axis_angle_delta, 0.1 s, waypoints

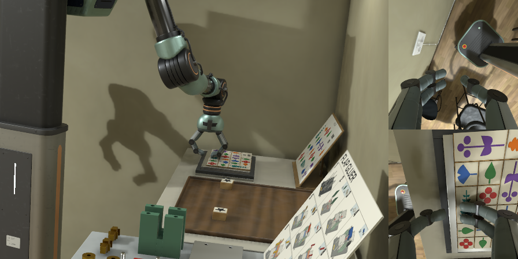R 355 -393 32, 0 0 -100, 22 -97 0, 22, tips 0 -20 129, 12 19 131, -12 19 131. L 220 229 118, 0 0 -100, -82 -58 0, 25, tips 0 22 145, 12 -21 146, -12 -21 146. Base. Camera -1567 -983 560, 93 31 -21, 34 -94 9

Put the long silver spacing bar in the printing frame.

right position: 0.0 0.0 3.0; rotation: 0.30 0.95 0.06 0.4; gripper: 2.1; thumb: 0.0 0.0 0.1; index: 0.0 0.1 0.0; middle: 0.0 0.1 0.0
left position: 0.0 0.0 0.0; gripper: 2.6; thumb: 0.0 0.1 -0.1; index: 0.0 0.0 0.0; middle: 0.0 0.0 0.0
base: 0.0 0.0 0.0
